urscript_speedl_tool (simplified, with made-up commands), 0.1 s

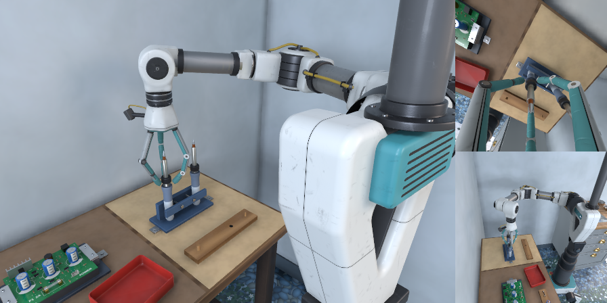R -159 421 705, -1 100 1, 66 0 75, 33, tips 0 -23 199, 20 11 199, -20 11 200. Base. Camera 564, 0 44 90, 100 -1 0

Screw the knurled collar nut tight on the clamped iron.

speedl(in_tool([0.007, -0.001, 0.000, 0.00, -0.01, -2.08]), a=5)
rq_move(206)
set_thumb([0.000, 0.000, 0.000])
set_index([0.000, 0.000, 0.000])
set_middle([0.000, 0.000, 0.000])
set_base([0.000, 0.000, 0.00])
